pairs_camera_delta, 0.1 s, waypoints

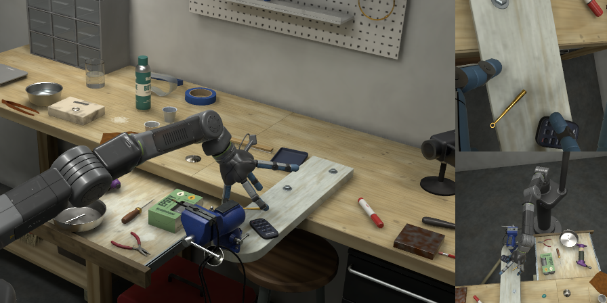R 87 116 1857, 58 70 42, 11 44 -89, 85, tips 0 -55 147, 115 0 129, 0 46 146, -115 0 129. Camera 1049, 4 -90 -44

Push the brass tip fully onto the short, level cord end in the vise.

position x=+2 y=+11 z=+5 rotation rx=-0.1 ry=+1.7 rz=+0.6 grip=-26 thumb thumb_x=+0 thumb_y=+13 thumb_z=-2 index index_x=+0 index_y=+0 index_z=+0 middle middle_x=+0 middle_y=-16 middle_z=-13 ring ring_x=+1 ring_y=+0 ring_z=+0
